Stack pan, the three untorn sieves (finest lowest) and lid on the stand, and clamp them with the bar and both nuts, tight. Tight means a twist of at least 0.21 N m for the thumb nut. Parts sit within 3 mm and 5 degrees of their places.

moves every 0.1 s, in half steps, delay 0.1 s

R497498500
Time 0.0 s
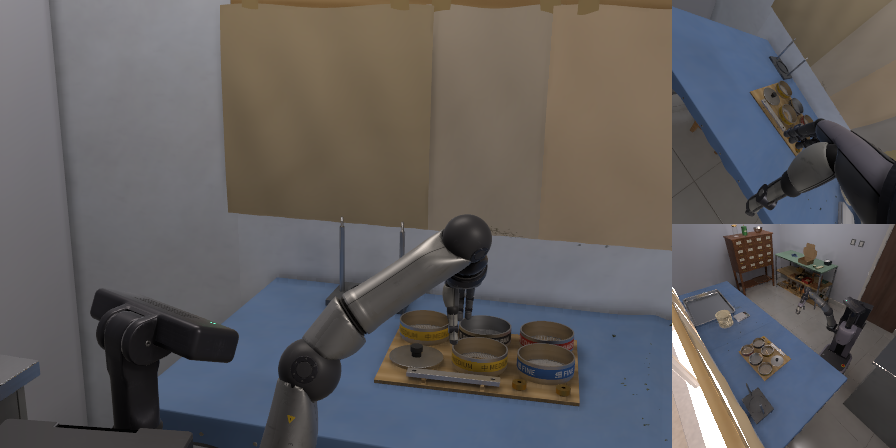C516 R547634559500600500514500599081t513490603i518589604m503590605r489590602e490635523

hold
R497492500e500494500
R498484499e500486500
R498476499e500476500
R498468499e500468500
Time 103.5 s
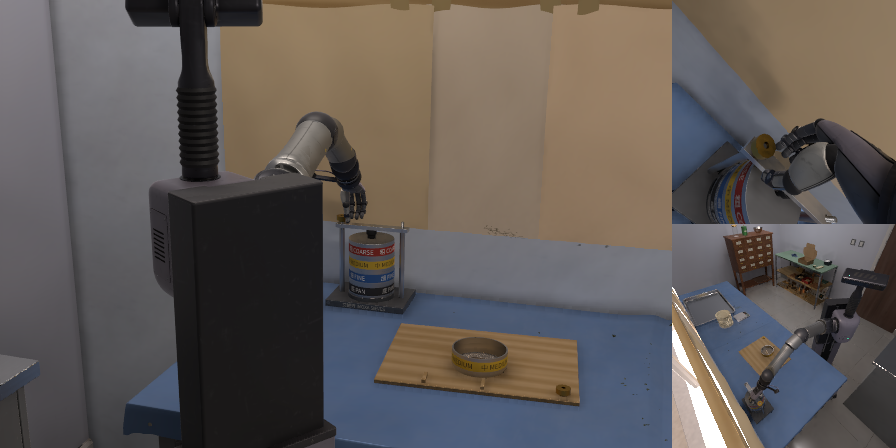C516 R511647777500600500535500594029t513519605i518560606m503560605r489560602e490576685

R433498532m500501500
R421496527
R424496505t506504500
R446500480t506508499
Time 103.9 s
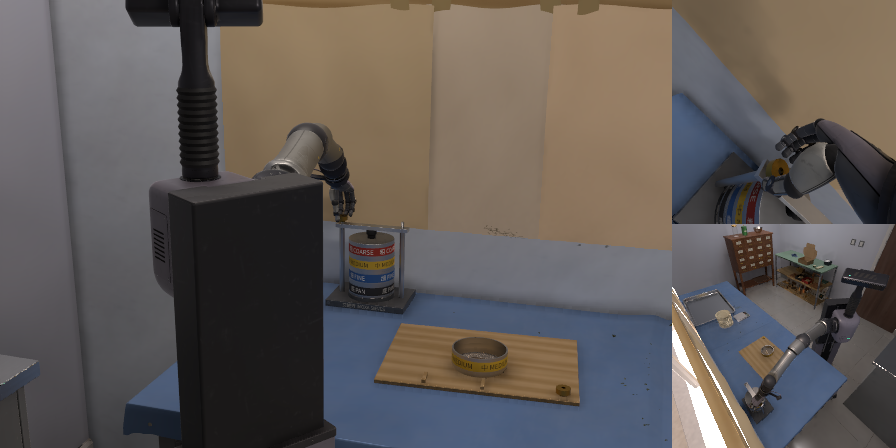C516 R501647782501600500535500594033t510515605i518560605m503560605r489560602e485583688

R496500462t502503500
R544496459t500501500
R575496459t499499500
R584500461
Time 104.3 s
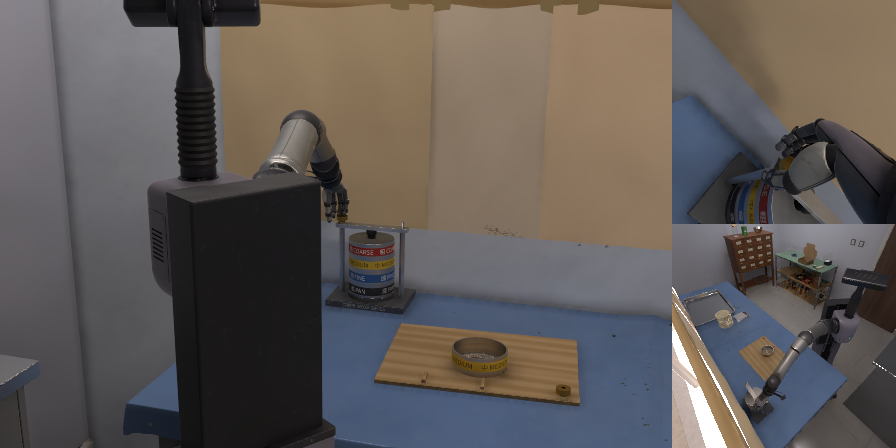C516 R500647778501600501535499594029t513519605i518560605m504563606r490565603e482576687

R570500487m500495499
R545500515
R501496533m500499500
R461498533
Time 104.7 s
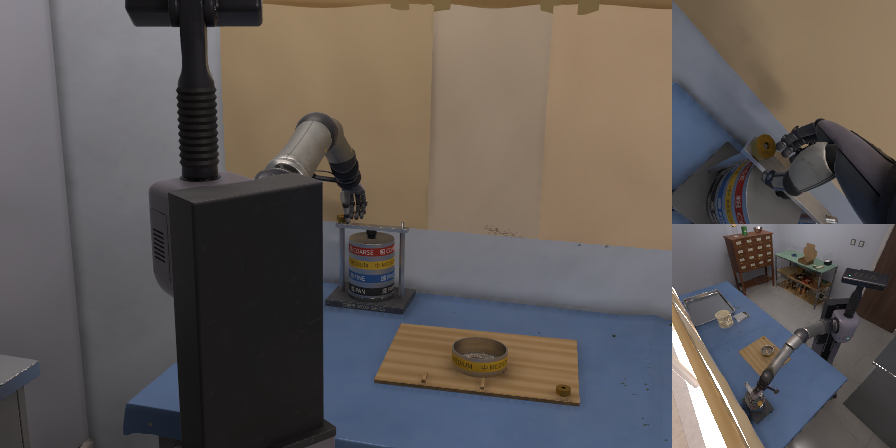C516 R510647778500600500535500594029t513518604i518560605m504560605r489560602e490579686

R433498532
R421498527
R424496505t506504500
R446500480t506508500
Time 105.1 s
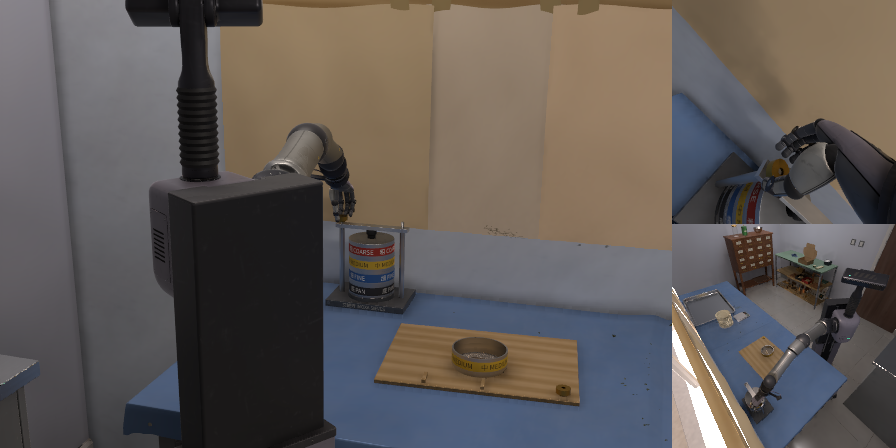C516 R501647782501600500535500594033t510514605i518560605m503560605r489560602e485583688

R496500462t502503500
R544496459t500501500
R575496459
R585498457t499499500
